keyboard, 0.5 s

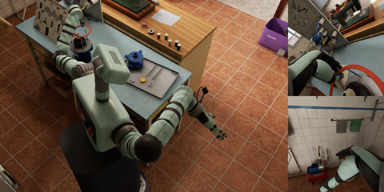R 316 958 598, 68 71 17, 26 -2 -96, 81, tips 13 -10 103, 18 89 104, 3 90 105. L -402 1156 1515, -1 100 6, 13 6 -99, 6, tips 13 -28 104, 20 -46 105, 5 -47 105. Base. Camera 1438, 1 79 62, 100 -1 0

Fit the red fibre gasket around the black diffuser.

L> a46 f24 w16 k3 q10 l1 x6
